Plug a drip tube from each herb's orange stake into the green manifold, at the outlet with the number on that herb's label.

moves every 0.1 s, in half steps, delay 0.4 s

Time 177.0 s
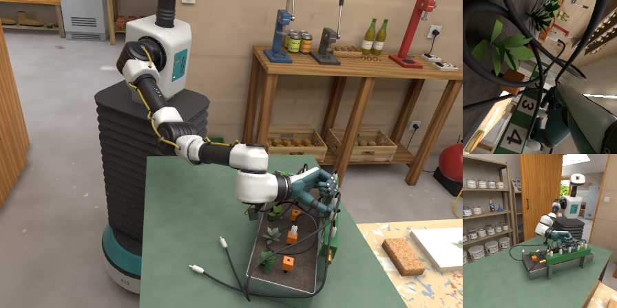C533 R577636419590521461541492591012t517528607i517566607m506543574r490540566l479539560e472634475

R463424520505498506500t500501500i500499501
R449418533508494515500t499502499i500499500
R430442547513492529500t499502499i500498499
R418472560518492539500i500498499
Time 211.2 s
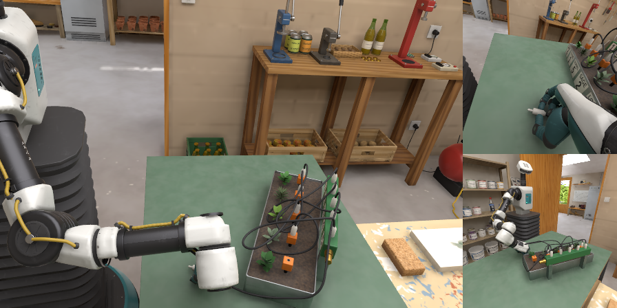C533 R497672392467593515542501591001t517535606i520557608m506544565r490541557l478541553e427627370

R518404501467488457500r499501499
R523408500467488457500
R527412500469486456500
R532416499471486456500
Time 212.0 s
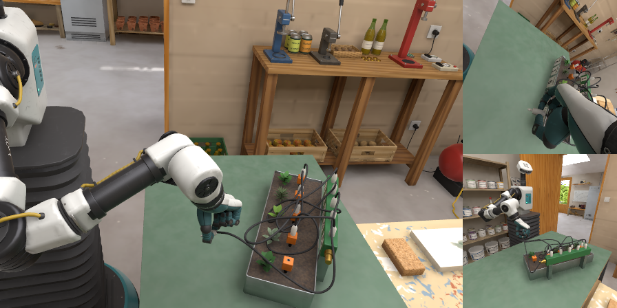C533 R506637389518595474534519592001t518535606i520557608m506545562r490543556l478542550e420610353

R581468494486490446500t502511495i499489494
R587478494491492445500t502513493i499487492
R594486492495496444500t502515491i503486491
R595496490499500446500t502518490i504484490
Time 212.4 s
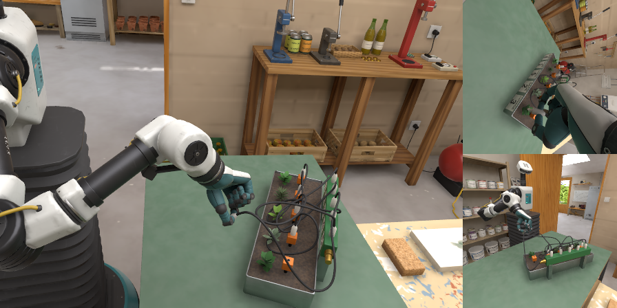C533 R516626388547581464533521592001t519535606i522556608m506545562r490543556l478542550e420610354

R586526490502504449500t501520488i503481487
R569558493505506454500t501522487i504479486
R540578497503506468500
R516580501502504480500
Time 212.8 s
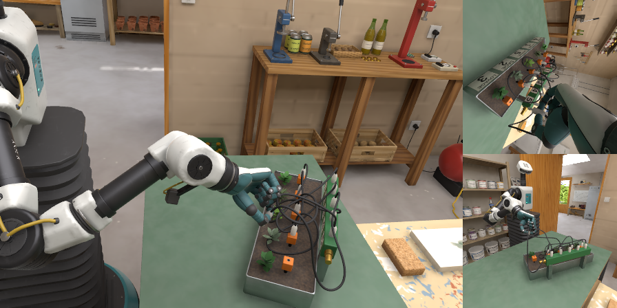C533 R538621385577553463536512592001t519535605i519556607m506545562r490543556l478542550e423623364

R501562502501502490500i505479485
R497544503t503519489i504482488
R498520501t502514493i503486492m500501499r500501499
R498508501t501510495i502489494
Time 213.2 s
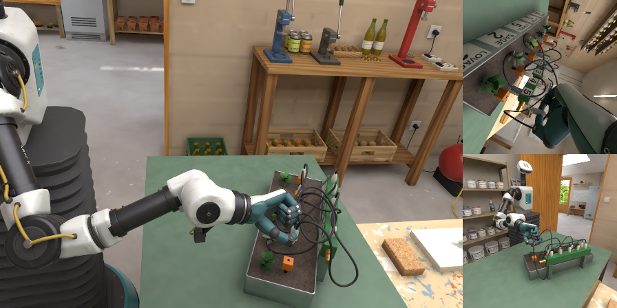C533 R548634384586534461541501591000t517535606i519556608m506545562r490543556l478542550e421634374

hold
Rt501511495m500499501
hold
hold
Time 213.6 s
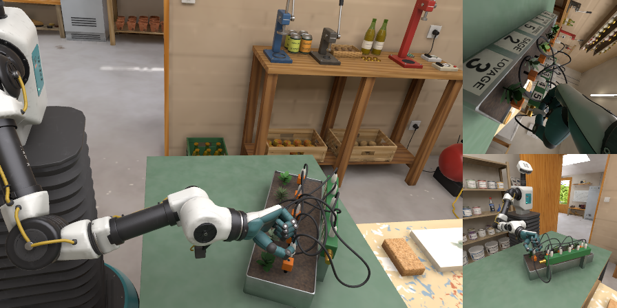C533 R548640384586533461541500591001t517535606i518556608m506546562r490543555l478542550e420637376

R497504503509500505500
R497512503519500512500
R499514504518500511500
R499512502510500507500
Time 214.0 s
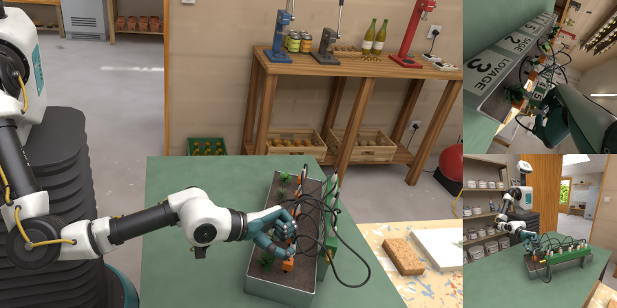C533 R548640384586533461541500591001t517534606i519556608m506545562r490543555l478542550e420637376

R498510501
R498508501504500499500
R498510501505500497500
R498512501507500496500t503513493i503487492r500500501
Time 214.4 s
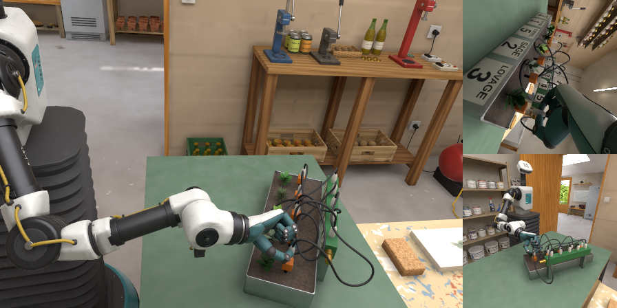C533 R548644385584542465542493591001t517534606i519556608m506545562r490543555l478542550e420636376

R498512501t503516492i503485491
Rt504518490i504483488
Rt504520489i504481487
Rt505522487i505479485
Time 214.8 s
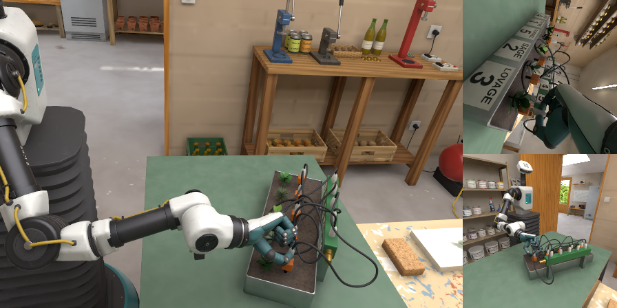C533 R548645385584542467541489590001t516535606i518556608m506545562r490543555l478542550e420636376

Rt505522486
R498508499504500499500
R497512497514500496500i505479485
R497516495518500497500
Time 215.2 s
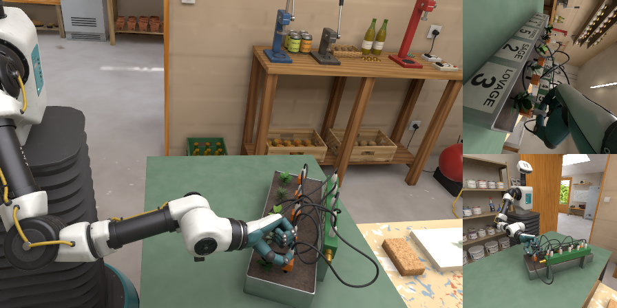C533 R548646385585542467541488590000t515535606i519556608m506545563r490543556l478542550e419636375

R499520498512500501500
R501524502
R498528506498500499500
R495530503500502494500
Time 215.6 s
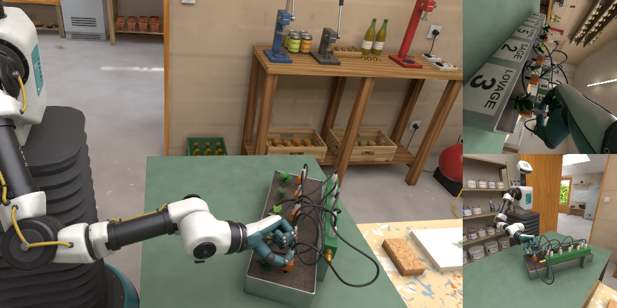C533 R548646384586542470541480589000t515536605i519556608m506545563r490543556l478542550e419636374

R494522498507502492500
R495522496509500496500
R499522498505500506500
R500520500498500508500
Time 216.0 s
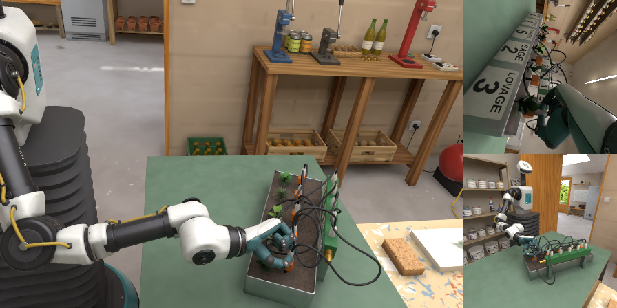C533 R548648385587540471540478589000t513536605i519556608m506545563r490543556l478542550e418637375

hold
R500520500499500504500
hold
hold
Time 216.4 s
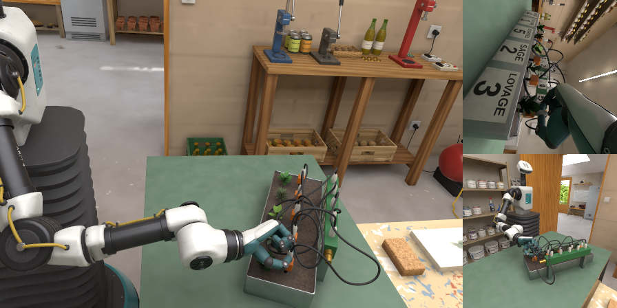C533 R548648384587540472540474588000t513536605i519556608m506545563r490543556l478542550e418636374

R498512499491500508500
R499504502485500510500
R499498502483500510500
R499494502483500508500
hold
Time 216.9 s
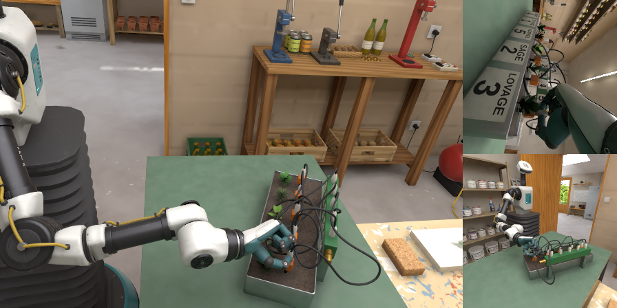C533 R548648384587540472540475588000t513536605i519556608m506545563r490543556l478542550e418636374

hold
hold
Rt504520488i504481487m500500501l500500501
R498500501t503510496i502491494m500499505r500499502l501498502
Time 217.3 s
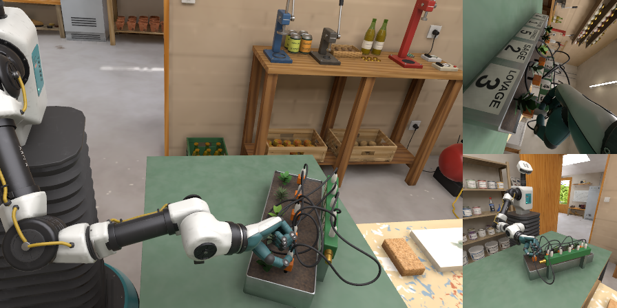C533 R548647384585543468541487590000t516536605i519556608m506545563r490543556l478542550e419636375

Rt502498501i499504499m500499509r500499505l501497505
Rt502493501i499509500m500501508r500498506l501498508
Rt502492501i499509500m500500505
Rm500500504r500500502
Rt500499500i499501500m500500504r500500502
Ri500499500m500500504r500500502
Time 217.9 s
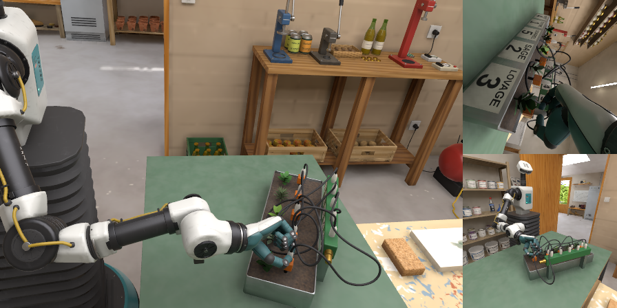C533 R548647384585542467541488590002t516534606i518559607m506544569r490542559l479539554e419637375

Rr500500502
Rt500499500i500501500m500500502r500500502
R495496503t499491500i499509500
R490496505r500499501
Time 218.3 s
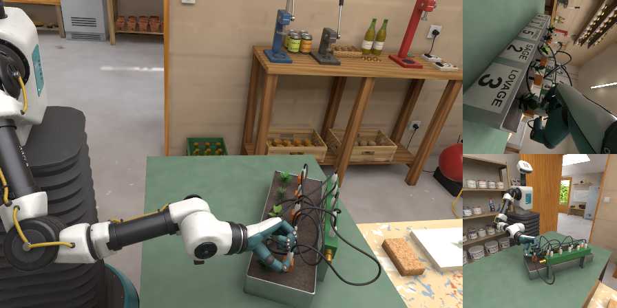C533 R548648384585542467541488590012t518528607i517566608m506544574r490541563l479539559e419637375

R481494509r500499501
R471488513m500500499
R463480514499504502500
R456470514498508506500m500500498
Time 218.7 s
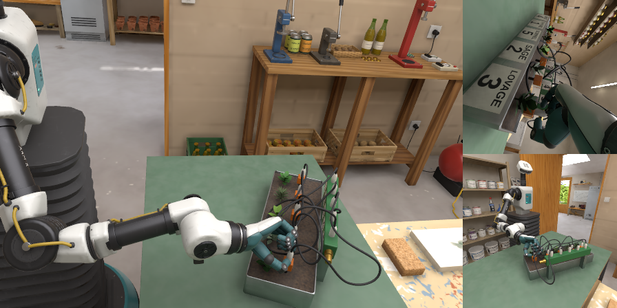C533 R548648384585542467541488590015t517526607i517568608m506544576r490541565l479539559e419637375

R444464519496514513500
R432462528496520522500
R420466537494526527500
R417474541493530531500
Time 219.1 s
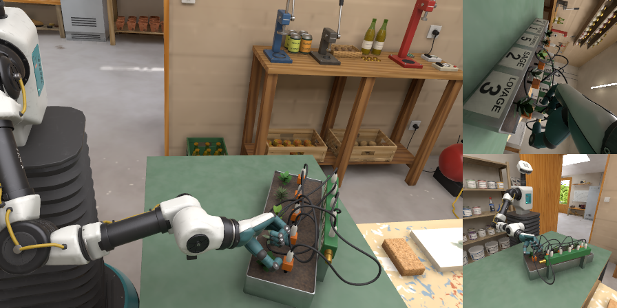C533 R542646387583543466543488590024t516520607i517574608m506544576r490540566l479539559e413637372

R417482543493532531500
R416484545495532532500
R421486542494528529500
R431488536495522526500
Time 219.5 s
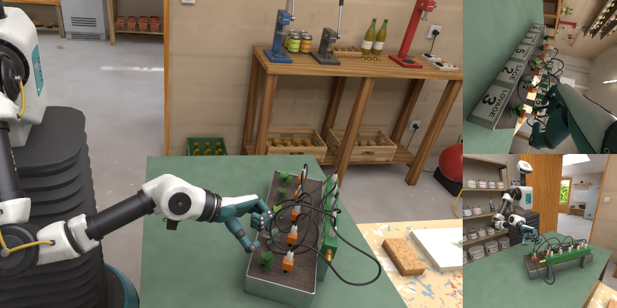C533 R528640392570554453556499583024t516520606i517574608m506544575r490540566l479539559e410640374

R443490531497516518500
R458492523497510512500
R475496516
R490496507499502504500
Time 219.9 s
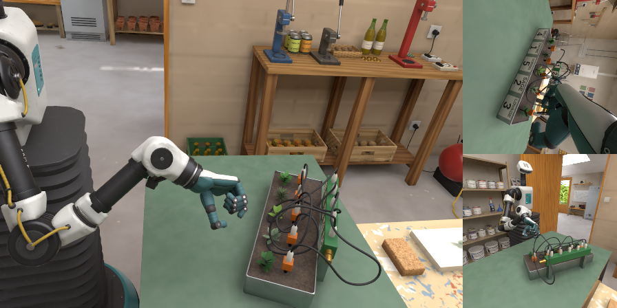C533 R511637399548563439570514570024t516520606i517574608m506544575r490540566l479539559e413650396

hold
hold
hold
hold
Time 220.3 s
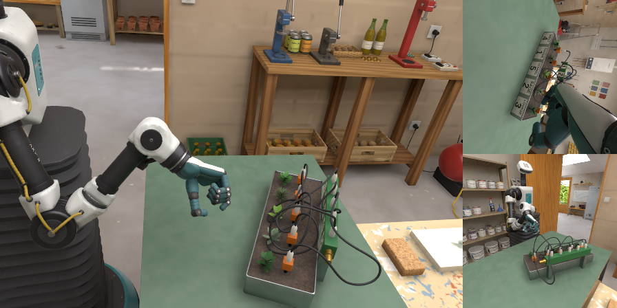C533 R503637402540565435573520565024t516520606i517574608m506544575r490540566l479539559e414652406

R497498503
hold
hold
hold
hold
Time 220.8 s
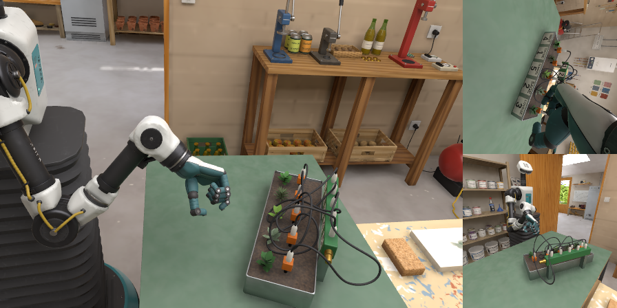C533 R503637402539566435573521565024t516520606i517574608m506544575r490540566l479539559e414652406

hold
hold
hold
hold
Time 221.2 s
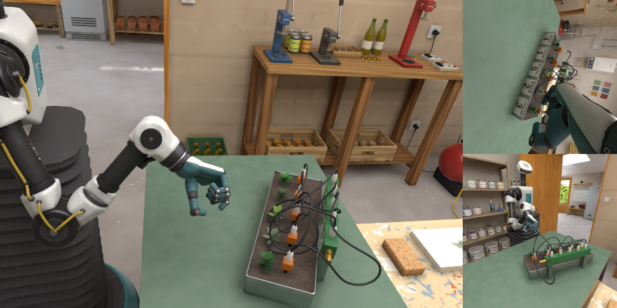C533 R503637402539566435573520565024t516520606i517574608m506544575r490540566l479539559e414652406

hold
hold
hold
hold
